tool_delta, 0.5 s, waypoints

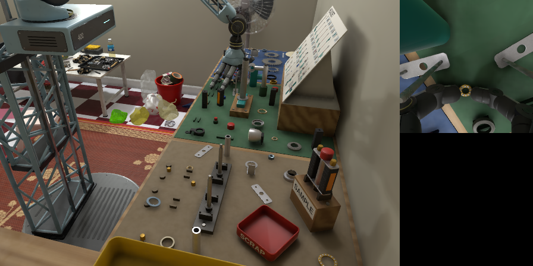R 168 593 1391, -1 100 -1, -68 -1 -73, 14, tips 0 -21 158, 30 125 157, 0 16 160, -30 126 156. Base. Camera 1359, 0 54 84, 100 0 0

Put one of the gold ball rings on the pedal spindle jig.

R499501439501500500486t500503499i500487510m500495498r500485512 B500500500
